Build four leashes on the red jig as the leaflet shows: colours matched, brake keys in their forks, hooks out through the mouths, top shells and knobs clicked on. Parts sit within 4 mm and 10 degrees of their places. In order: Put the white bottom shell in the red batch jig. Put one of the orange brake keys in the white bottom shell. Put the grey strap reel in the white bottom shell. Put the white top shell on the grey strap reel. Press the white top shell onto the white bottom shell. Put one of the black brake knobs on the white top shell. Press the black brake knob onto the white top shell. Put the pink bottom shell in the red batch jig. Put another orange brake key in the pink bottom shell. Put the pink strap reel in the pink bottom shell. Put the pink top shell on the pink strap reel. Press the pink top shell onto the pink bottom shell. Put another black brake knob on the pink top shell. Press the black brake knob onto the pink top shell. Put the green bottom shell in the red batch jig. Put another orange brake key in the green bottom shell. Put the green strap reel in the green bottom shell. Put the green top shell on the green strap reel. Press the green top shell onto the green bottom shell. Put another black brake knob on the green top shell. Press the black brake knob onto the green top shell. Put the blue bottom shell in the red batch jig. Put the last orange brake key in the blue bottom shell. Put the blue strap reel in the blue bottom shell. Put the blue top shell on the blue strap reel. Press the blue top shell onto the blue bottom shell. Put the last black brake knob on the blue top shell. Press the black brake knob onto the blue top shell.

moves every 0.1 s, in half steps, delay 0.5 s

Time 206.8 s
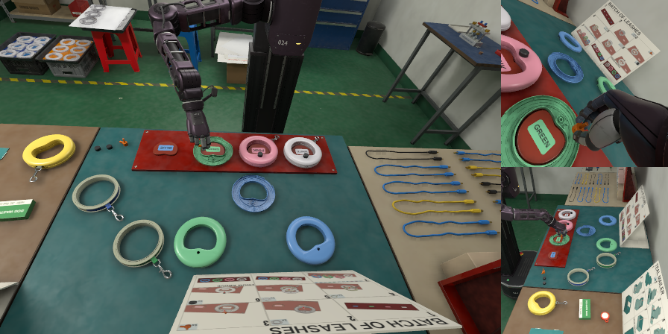C550 R477644389500600501536500407009t512528604i520550606m506550605r492535550l482533546e438584467

hold
hold
hold
R500498502
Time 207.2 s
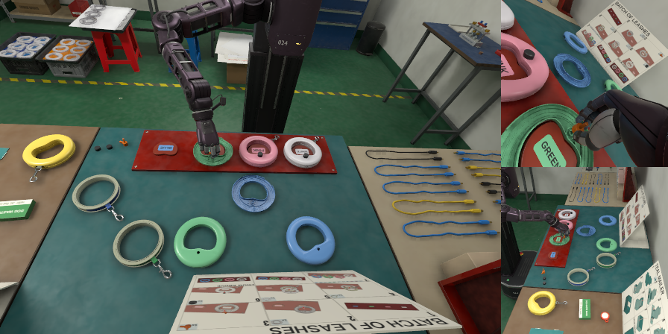C550 R481650388500600501537500407009t512528604i520550606m506550605r492535550l482533546e439586464

hold
Rt501505499r500501499l500501499
hold
Rm499497499
R500500500
R500504502500502496500
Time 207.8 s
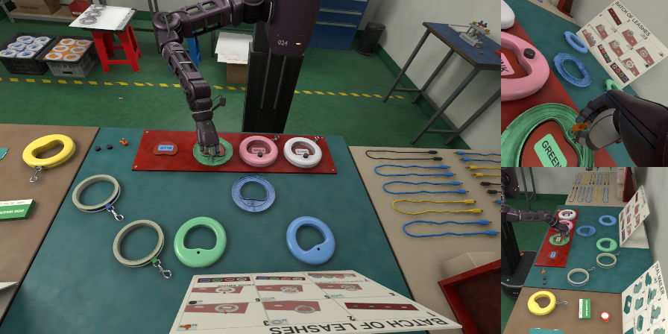C550 R481650388500600500537500407009t512528604i520550606m506550605r492535550l482533546e439586465

R498508502499504492500
R498506502499504494500
R500506502
R502506502
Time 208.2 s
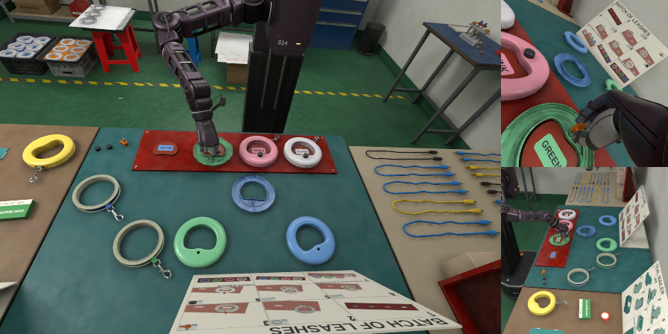C550 R480650388500600500537500407009t512528604i520550606m505549605r492535550l482534545e439586465

R502508502
R502508502
R502506500
hold
